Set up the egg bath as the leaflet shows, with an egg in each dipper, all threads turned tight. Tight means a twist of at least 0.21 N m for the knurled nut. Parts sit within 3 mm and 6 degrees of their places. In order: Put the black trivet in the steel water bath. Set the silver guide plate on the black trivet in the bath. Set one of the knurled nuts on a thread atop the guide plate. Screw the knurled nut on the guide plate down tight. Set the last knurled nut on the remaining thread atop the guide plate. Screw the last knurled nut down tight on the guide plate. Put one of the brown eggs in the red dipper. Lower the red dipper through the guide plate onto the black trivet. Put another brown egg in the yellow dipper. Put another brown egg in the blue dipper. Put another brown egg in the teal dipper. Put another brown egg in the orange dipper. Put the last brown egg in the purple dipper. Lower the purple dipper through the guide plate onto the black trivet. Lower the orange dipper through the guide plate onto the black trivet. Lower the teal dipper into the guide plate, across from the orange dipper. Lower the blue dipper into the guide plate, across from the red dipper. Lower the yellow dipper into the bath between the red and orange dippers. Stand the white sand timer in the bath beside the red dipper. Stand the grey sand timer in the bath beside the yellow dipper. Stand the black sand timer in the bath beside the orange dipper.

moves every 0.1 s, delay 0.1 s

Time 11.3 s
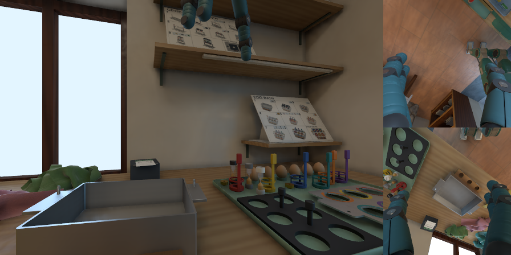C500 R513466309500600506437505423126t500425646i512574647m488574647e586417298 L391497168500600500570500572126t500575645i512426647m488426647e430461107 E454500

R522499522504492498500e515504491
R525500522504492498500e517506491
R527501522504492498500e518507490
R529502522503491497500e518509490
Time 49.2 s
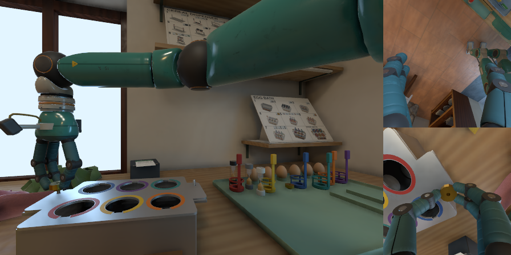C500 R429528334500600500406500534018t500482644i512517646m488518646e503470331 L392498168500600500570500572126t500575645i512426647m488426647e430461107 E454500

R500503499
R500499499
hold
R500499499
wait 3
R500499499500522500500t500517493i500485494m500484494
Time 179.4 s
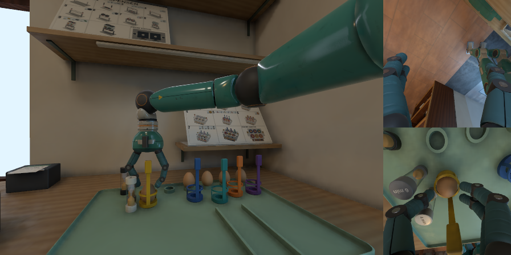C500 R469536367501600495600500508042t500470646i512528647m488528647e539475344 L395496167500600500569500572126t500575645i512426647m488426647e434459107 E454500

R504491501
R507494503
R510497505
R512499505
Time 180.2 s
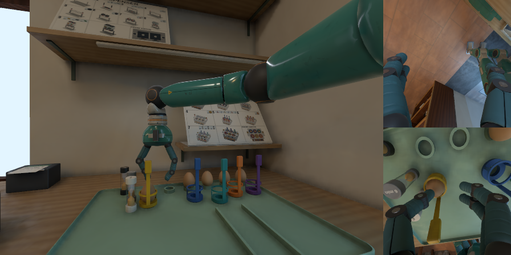C500 R476533370501600495600500508042t500470646i512528647m488528647e544473344 L395496167500600500569500572126t500575645i512426647m488426647e434459107 E454500

R509502504
R506505503
R503507501
R501509500
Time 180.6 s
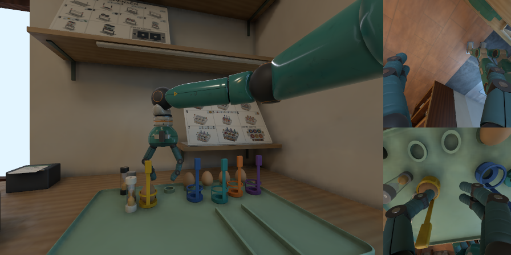C500 R480534371501600495600500508042t500470646i512528647m488528647e547473344 L395496167500600500569500572126t500575645i512426647m488426647e434459107 E454500

R500508500
R500507500
R499504499
R499501498
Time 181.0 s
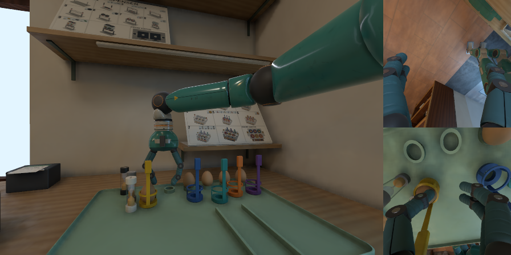C500 R480537371501600495600500508041t500470646i512528647m488528647e548474344 L395496167500600500569500572126t500575645i512426647m488426647e434459107 E454500

R498500498
R498499498
hold
hold
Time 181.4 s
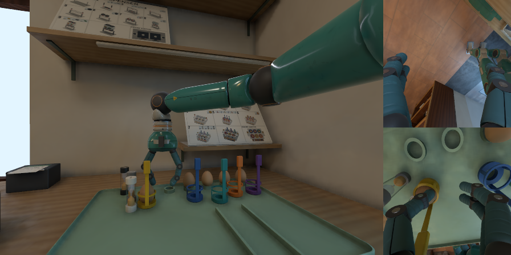C500 R479537370501600495600500508041t500470646i512528647m488528647e547475344 L395496167500600500569500572126t500575645i512426647m488426647e434459107 E454500

hold
R501498501
R502495502
R501492502
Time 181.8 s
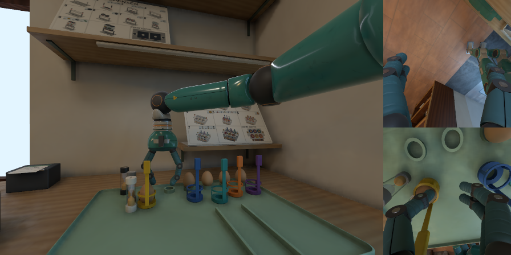C500 R479537371501600495600500508041t500470646i512528647m488528647e547474344 L395496167500600500569500572126t500575645i512426647m488426647e434459107 E454500

R500491501
R497492499
R493494497
R490497495
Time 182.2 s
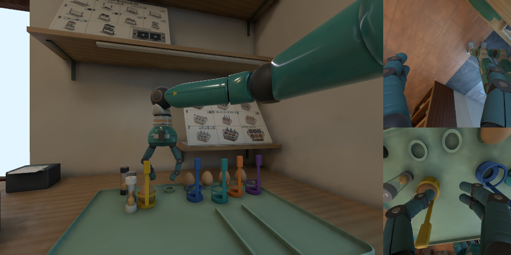C500 R479533371501600495600500508041t500470646i512528647m488528647e547473344 L395496167500600500569500572126t500575645i512426647m488426647e434459107 E454500

R489499495
R488500495
R488500495
R489500495
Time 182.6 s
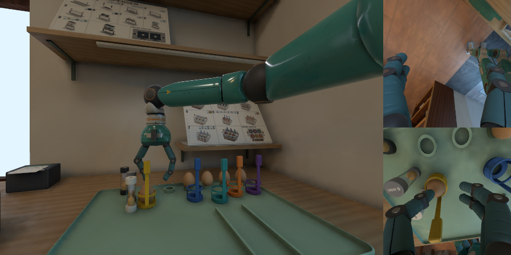C500 R474533368501600494600500508041t500470646i512528647m488528647e543473344 L395496167500600500569500572126t500575645i512426647m488426647e434459107 E454500

R489501495
R490503496
R492506497
R496509498
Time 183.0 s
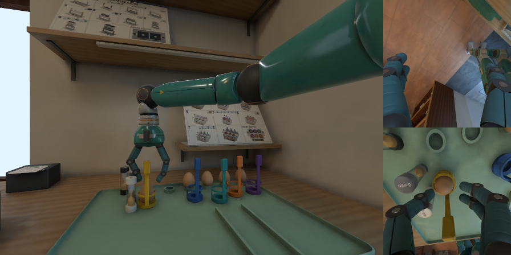C500 R469533367501600494600500508041t500470646i512528647m488528647e539474344 L395496167500600500569500572126t500575645i512426647m488426647e434459107 E454500

R499512499
R500513500
R500512500
hold
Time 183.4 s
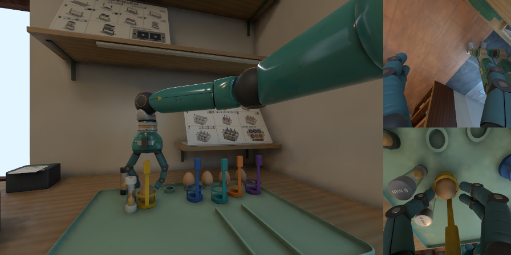C500 R469538366501600494600500508041t500470646i512528647m488528647e538476344 L395496167500600500569500572126t500575645i512426647m488426647e434459107 E454500

R500502500
hold
hold
R500491500
R503482503500502500500t500497500i500504500m500504500
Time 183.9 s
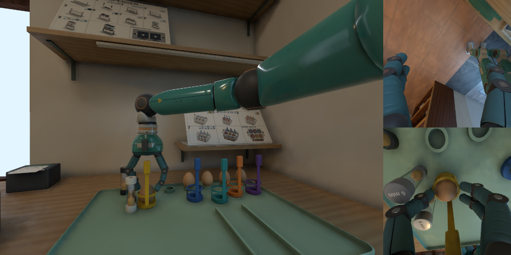C500 R469539366501600494600500508041t500470646i512528647m488528647e538477344 L395496167500600500569500572126t500575645i512426647m488426647e434459107 E454500

R515481514501513501500
R530488528501525500500e522489502
R542493539501534500500
R546494544501539500500
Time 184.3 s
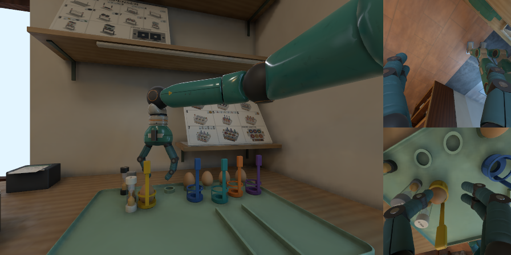C500 R477532375499600496598500483047t500467646i512532647m488532647e544473344 L395496167500600500569500572126t500575645i512426647m488426647e434459107 E454500

R545495542501538500500
R539496537501533500500
R529497527501524499500
R519498518500516499500
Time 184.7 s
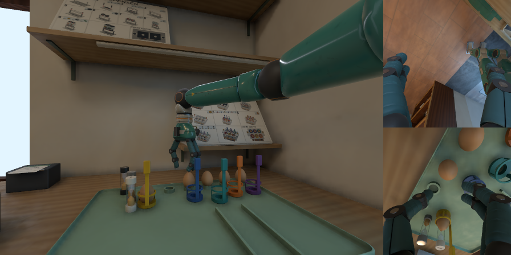C500 R495531392497600497577500436048t500467646i512532647m488532647e553471344 L395496167500600500569500572126t500575645i512426647m488426647e434459107 E454500

R510499509500508500500
R503500503501503500500
hold
hold
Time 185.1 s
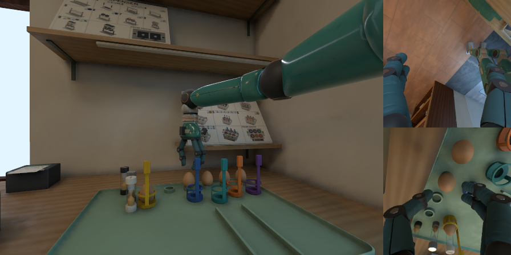C500 R499530395497600498569500428048t500467646i512532647m488532647e554471344 L395496167500600500569500572126t500575645i512426647m488426647e434459107 E454500

R499506500
R498514500
R498519500
R498521500
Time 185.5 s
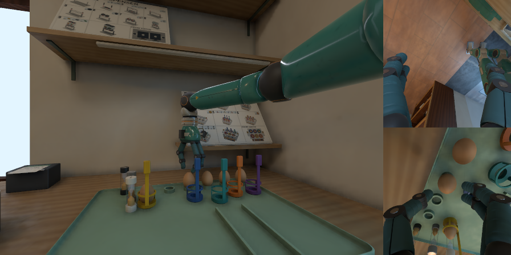C500 R498534395497600498569500428048t500467646i512532647m488532647e553472344 L395496167500600500569500572126t500575645i512426647m488426647e434459107 E454500

R499519499
R500515500
R500508500
R500503500
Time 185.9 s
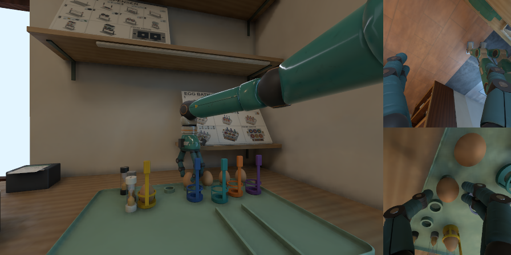C500 R498541395497600498569500428048t500467646i512532647m488532647e553476344 L395496167500600500569500572126t500575645i512426647m488426647e434459107 E454500

hold
Rt500504500i500495500m500495500
Rt500512500i500488500m500488500
Rt500504499i500497499m500497499
Rt500502500i500497500m500497500
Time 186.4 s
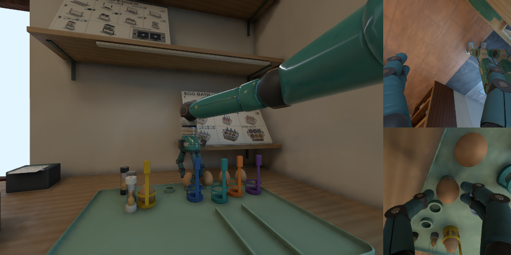C500 R498542395497600498569500428040t500471646i512528647m488528647e553476344 L395496167500600500569500572126t500575645i512426647m488426647e434459107 E454500

Rt500501500i500498500m500498500
Rt500506499i500495499m500495499
Rt500509498i500493498m500493498
Rt500509498i500493498m500493498
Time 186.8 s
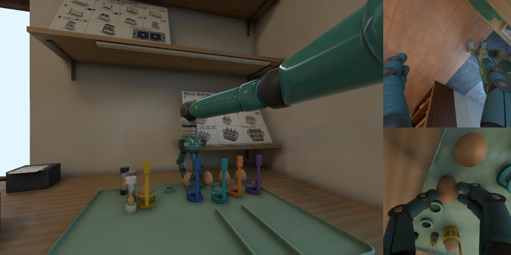C500 R498541395497600498569500428033t500475645i512524647m488524647e553476344 L395496167500600500569500572126t500575645i512426647m488426647e434459107 E454500

hold
hold
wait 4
R500492500
R500483499499498500500
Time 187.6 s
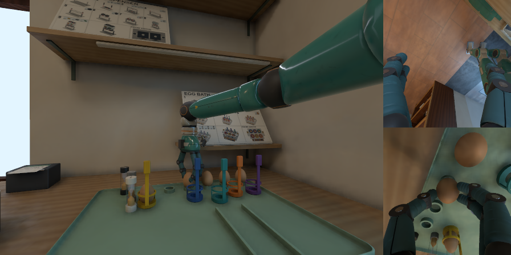C500 R498541395497600498569500428031t500475645i512524646m488524646e553476344 L395496167500600500569500572126t500575645i512426647m488426647e434459107 E454500

R501476492499488500500
R504477484499476500500
R506485478499466500500
R506494474499460500500
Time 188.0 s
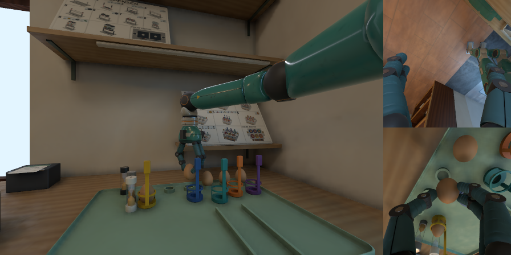C500 R499532390498600497585500447031t500475645i512524646m488524646e556472344 L395496167500600500569500572126t500575645i512426647m488426647e434459107 E454500

R506500472499458500500
R506501473498459500500
R506500477498465500500e513493497
R504500482499472500500
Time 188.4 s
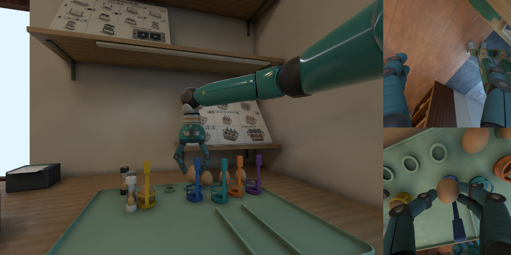C500 R502532379500600495600500504031t500475645i512524646m488524646e564470343 L395496167500600500569500572126t500575645i512426647m488426647e434459107 E454500

R502500490499484500500
hold
hold
hold
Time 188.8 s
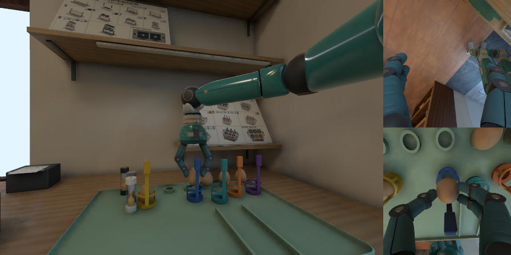C500 R503532375502600495597500524031t500475645i512524646m488524646e567468342 L395496167500600500569500572126t500575645i512426647m488426647e434459107 E454500

R500505500
R501511500
R501515501
R500515501
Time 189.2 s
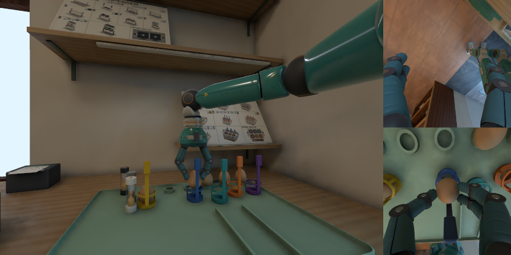C500 R503535375502600495597500524031t500475645i512524646m488524646e567469343 L395496167500600500569500572126t500575645i512426647m488426647e434459107 E454500

R500513500
R500509499
R500504500
hold
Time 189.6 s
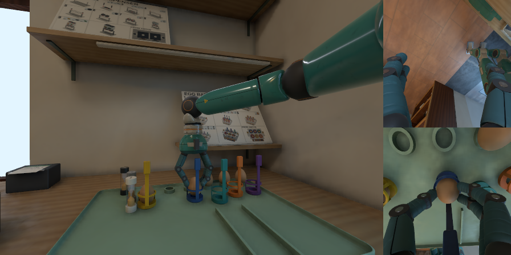C500 R503540375502600495597500524031t500475645i512524646m488524646e567471343 L395496167500600500569500572126t500575645i512426647m488426647e434459107 E454500

R500500500
hold
Rt500506498i500496499m500496499
Rt500502500i500499500m500499500
Rt500499500i500501500m500501500
Rt500498500i500502500m500502500
Rt500497500i500503500m500503500
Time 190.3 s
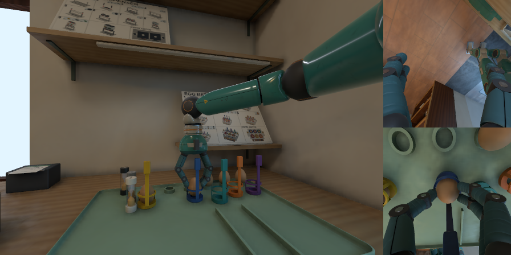C500 R503540375501600495597500524033t500475646i512525647m488525647e567471343 L395496167500600500569500572126t500575645i512426647m488426647e434459107 E454500

Rt500496500i500504500m500504500
Ri500503500m500503500
hold
hold
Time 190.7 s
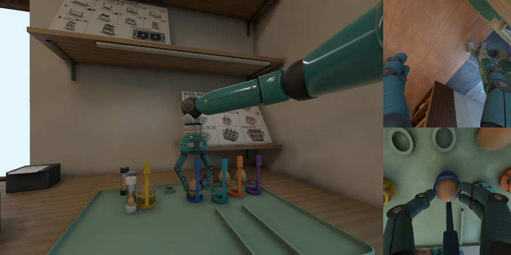C500 R503540376501600495597500524041t500471646i512528647m488528647e567471343 L395496167500600500569500572126t500575645i512426647m488426647e434459107 E454500

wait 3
R500495500
R500490500
R500487500
R500487500
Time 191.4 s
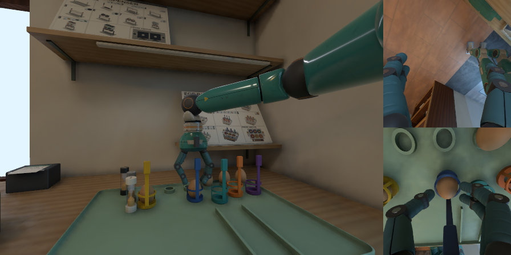C500 R503537375501600495597500524042t500470646i512529647m488529647e567471343 L395496167500600500569500572126t500575645i512426647m488426647e434459107 E454500

R502489499
R504492497
R507495495
R509498493
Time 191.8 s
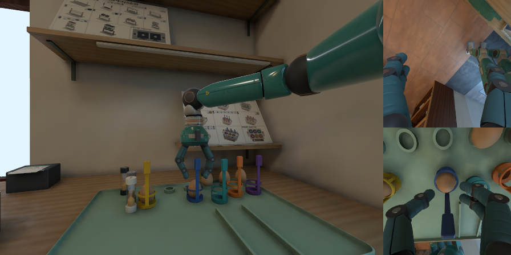C500 R504533375501600495597500524042t500470646i512529647m488529647e568469342 L395496167500600500569500572126t500575645i512426647m488426647e434459107 E454500

R508503495
R505506497
R502508498
R500508500
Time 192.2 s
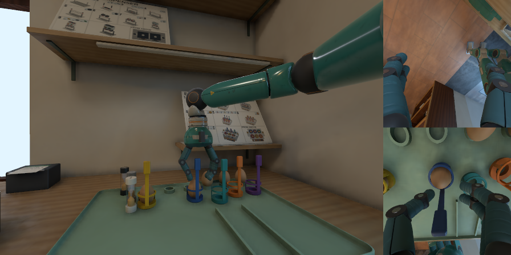C500 R507535373501600495597500524042t500470646i512529647m488529647e571468341 L395496167500600500569500572126t500575645i512426647m488426647e434459107 E454500

R500507501
R501506501
hold
R501501501
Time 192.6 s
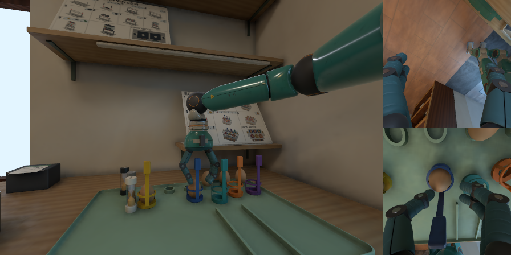C500 R507537373502600495597500524042t500470646i512529647m488529647e572469341 L395496167500600500569500572126t500575645i512426647m488426647e434459107 E454500

R502499502
R502499502
R502499502
hold
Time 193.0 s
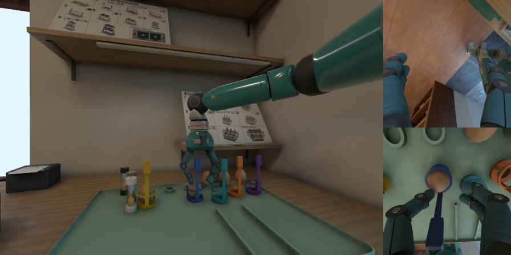C500 R508537374501600495597500524042t500470646i512529647m488529647e572469341 L395496167500600500569500572126t500575645i512426647m488426647e434459107 E454500

R501499501
hold
R500500501
hold
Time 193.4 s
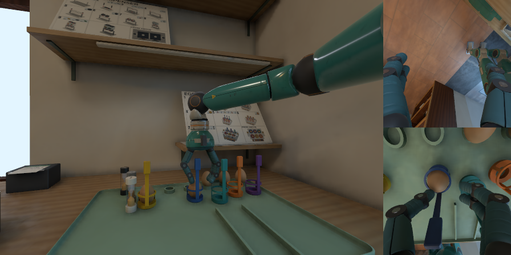C500 R508537374501600495597500524042t500470646i512529647m488529647e572469341 L395496167500600500569500572126t500575645i512426647m488426647e434459107 E454500

hold
R499497499
R498494498
R499492499
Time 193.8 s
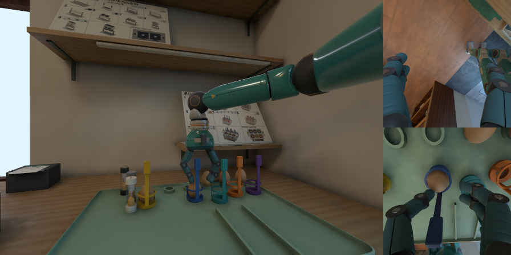C500 R508536374501600495597500524042t500470646i512529647m488529647e572469341 L395496167500600500569500572126t500575645i512426647m488426647e434459107 E454500

R499491500
R495493502
R490497504
R488502504
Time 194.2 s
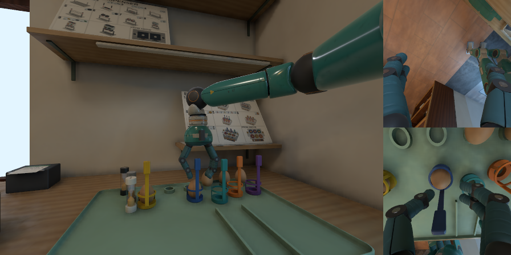C500 R506533374501600495597500524042t500470646i512529647m488529647e571468341 L395496167500600500569500572126t500575645i512426647m488426647e434459107 E454500

R490505503
R495509502
R499512501
R501513500
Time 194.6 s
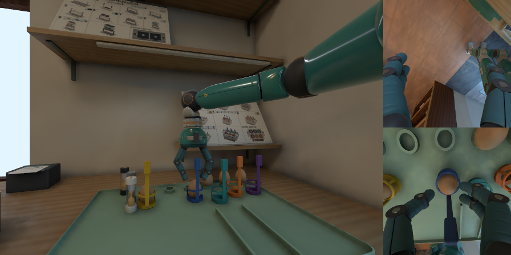C500 R503536375502600495597500524042t500470646i512529647m488529647e567470343 L395496167500600500569500572126t500575645i512426647m488426647e434459107 E454500

R500512500
R500507500
hold
R500500500
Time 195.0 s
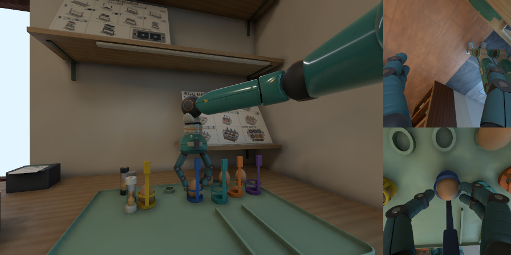C500 R503540375502600495597500524042t500470646i512529647m488529647e567472343 L395496167500600500569500572126t500575645i512426647m488426647e434459107 E454500

hold
R500499500
R500491500
R501481503500496500500t500497500i500503500m500503500
R508474516500483500500
R515472530500469500500i500503500m500503500
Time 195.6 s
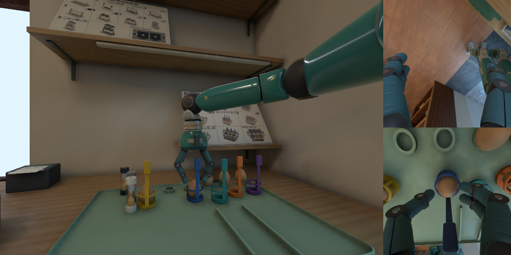C500 R503536376502600495597500526042t500470646i512529647m488529647e567470343 L395496167500600500569500572126t500575645i512426647m488426647e434459107 E454500

R520473539500460501500
R521476541501457501500
R519489536501461500500
R515504529501467500500
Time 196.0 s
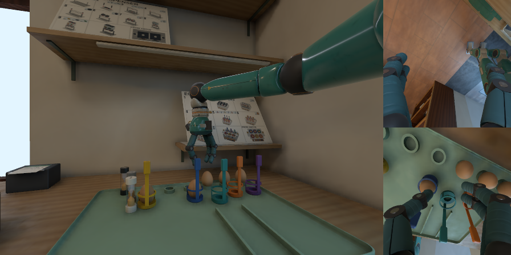C500 R511524391502600497570501571047t500467646i512532647m488532647e565468343 L395496167500600500569500572126t500575645i512426647m488426647e434459107 E454500

R510516518500480500500
R504520507
R500514501
hold
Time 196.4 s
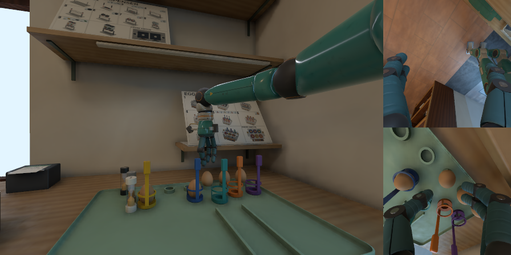C500 R515529399503600498545501589048t500467646i512532647m488532647e562471344 L395496167500600500569500572126t500575645i512426647m488426647e434459107 E454500

hold
hold
R500507500e500498500
R500514499
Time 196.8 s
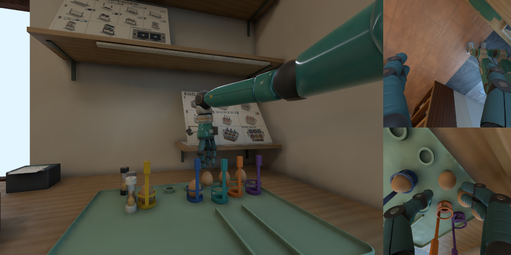C500 R515530399503600498545500589048t500467646i512532647m488532647e562471344 L395496167500600500569500572126t500575645i512426647m488426647e434459107 E454500

R500519499
R499521499
R500519499
R500515500
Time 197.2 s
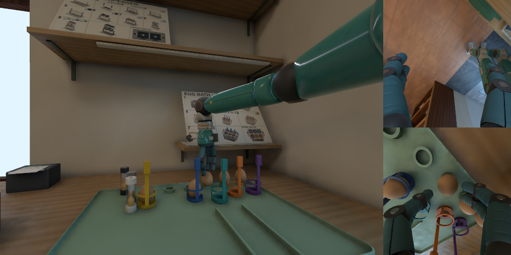C500 R514538399503600498545500589048t500467646i512532647m488532647e562473344 L395496167500600500569500572126t500575645i512426647m488426647e434459107 E454500

R500508500
hold
hold
Rt500505500i500496500m500496500
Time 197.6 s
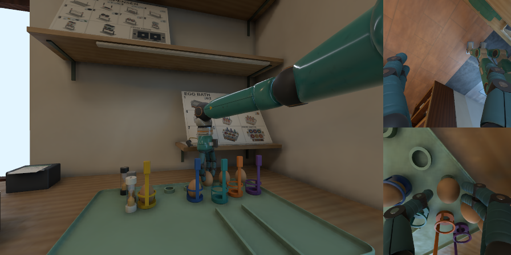C500 R514542399503600498545500589048t500467646i512532647m488532647e562475344 L395496167500600500569500572126t500575645i512426647m488426647e434459107 E454500

Rt500512500i500488500m500488500
Rt500504499i500497499m500497499
Rt500503500i500498500m500498500
Rt500501500i500499500m500499500
Rt500506499i500496500m500496500
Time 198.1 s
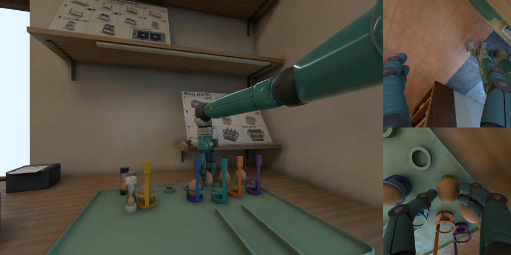C500 R515542399503600498545500589035t500474645i512526646m488526646e562475344 L395496167500600500569500572126t500575645i512426647m488426647e434459107 E454500

Rt500509498i500493499m500493499
Ri500493498m500493498
Rt500507498
Rt500507498
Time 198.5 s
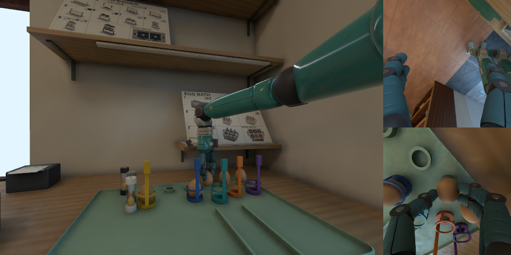C500 R515542399503600498545500589030t500477645i512524646m488524646e562475344 L395496167500600500569500572126t500575645i512426647m488426647e434459107 E454500

Ri500494499
hold
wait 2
R500492500
R500482500
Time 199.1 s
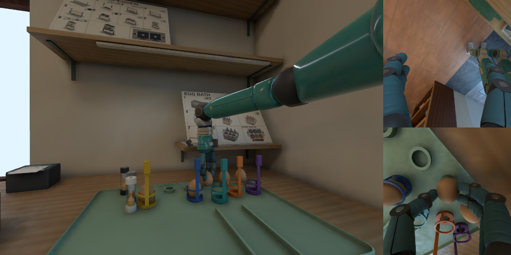C500 R515542399503600498545500589030t500477645i512524647m488524646e562475344 L395496167500600500569500572126t500575645i512426647m488426647e434459107 E454500

R500469501
R500461499
R502462490500504499500
R506471480500509499500
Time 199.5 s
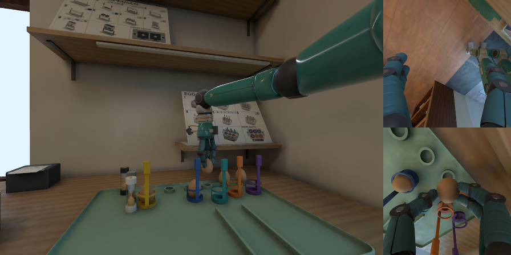C500 R515528398503600498546500589030t500477645i512524647m488524646e562470343 L395496167500600500569500572126t500575645i512426647m488426647e434459107 E454500

R510490467500515500500
R513507459499519500500
R513515457499519499500
R511515461499518499500
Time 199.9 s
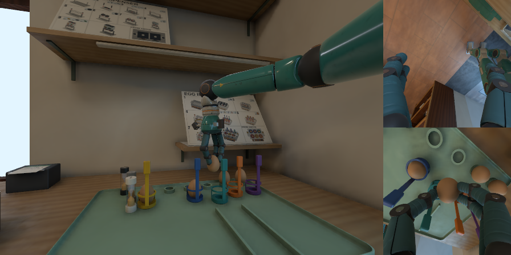C500 R519525384503600498565500576030t500477645i512524647m488524646e575465340 L395496167500600500569500572126t500575645i512426647m488426647e434459107 E454500

R507516473499512500500
R504516486499506501500
R501511495
hold
